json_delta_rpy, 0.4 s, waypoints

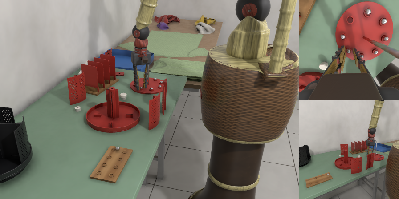R 485 -210 37, 0 0 -100, -94 -35 0, 28. Base. Camera 376 1228 699, 4 -89 -46, -100 -5 1

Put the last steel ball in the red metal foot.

{"arm": {"position": {"x": -0.1, "y": 1.7, "z": 9.2}}, "base": {"forward": 0.2, "left": -0.3, "turn_left": 0.0}}
